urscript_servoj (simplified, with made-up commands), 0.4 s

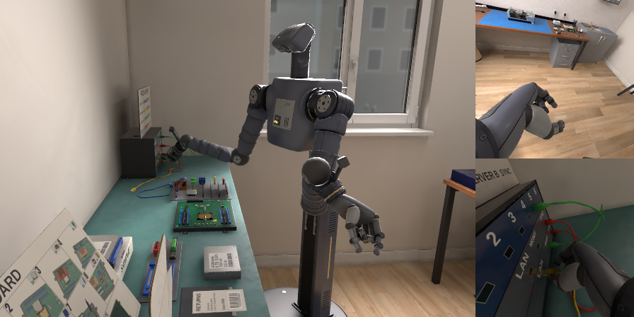R joints 4 21 51 83 -16 -54 100, 372 -765 61, 66 -38 -65, -57 -81 -11, 0, tips 11 38 123, 16 60 126, 7 45 63, -10 43 56, -22 42 51. L joints 19 9 43 108 -50 -99 114, 338 646 170, 37 62 -70, 92 -34 19, 17, tips 15 -24 124, 15 -69 125, 6 -43 74, -9 -40 65, -22 -39 59. Torso joints 789. Base. Camera 979 1168 577, -47 -84 -25, -87 49 1
right: servoj([0.0749, 0.3713, 0.8867, 1.4536, -0.2716, -0.9419, 1.7409])
right: rq_move(255)
right: set_thumb([0.011, 0.038, 0.123])
right: set_index([0.016, 0.060, 0.126])
right: set_middle([0.007, 0.045, 0.063])
right: set_ring([-0.010, 0.043, 0.056])
right: set_little([-0.022, 0.042, 0.051])
left: servoj([0.3329, 0.1641, 0.7457, 1.8916, -0.8669, -1.7197, 1.9814])
left: rq_move(210)
left: set_thumb([0.015, -0.024, 0.124])
left: set_index([0.015, -0.069, 0.125])
left: set_middle([0.006, -0.043, 0.074])
left: set_ring([-0.009, -0.040, 0.065])
left: set_little([-0.022, -0.039, 0.059])
set_torso([0.789])
set_base([0.000, 0.000, 0.0000])

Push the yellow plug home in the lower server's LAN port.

right: servoj([0.1069, 0.3813, 0.8705, 1.4168, -0.2912, -0.9311, 1.7500])
right: set_thumb([0.019, 0.070, 0.108])
right: set_index([0.022, 0.027, 0.108])
right: set_ring([-0.011, 0.043, 0.055])
right: set_little([-0.021, 0.041, 0.051])
left: servoj([0.3356, 0.1635, 0.7407, 1.8865, -0.8716, -1.7200, 1.9849])
left: set_index([0.015, -0.070, 0.126])
left: set_little([-0.021, -0.039, 0.059])
set_base([0.000, 0.000, 0.0002])
